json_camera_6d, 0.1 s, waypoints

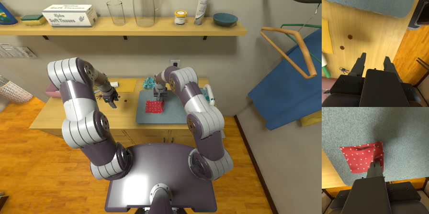R -3 -54 839, 0 54 84, 100 -2 1, 3. L -327 -28 767, 0 53 85, 0 85 -53, 54. Base. Head 0 57. Camera 1673, 0 -54 -84
{"right": {"position": [-0.003, -0.054, 0.839], "rotation": [-0.024, -0.844, 0.535, 1.000, -0.020, 0.013], "gripper": 0.003}, "left": {"position": [-0.327, -0.028, 0.767], "rotation": [1.000, -0.001, 0.005, 0.003, 0.846, -0.533], "gripper": 0.054}, "base": [0.000, 0.000, 0.000], "head": [0.001, 1.000]}

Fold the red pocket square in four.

{"right": {"position": [-0.044, -0.049, 0.850], "rotation": [-0.024, -0.844, 0.535, 1.000, -0.020, 0.013], "gripper": 0.002}, "left": {"position": [-0.327, -0.028, 0.768], "rotation": [1.000, 0.000, 0.007, 0.004, 0.842, -0.540], "gripper": 0.054}, "base": [0.000, -0.001, 0.000], "head": [0.003, 0.997]}
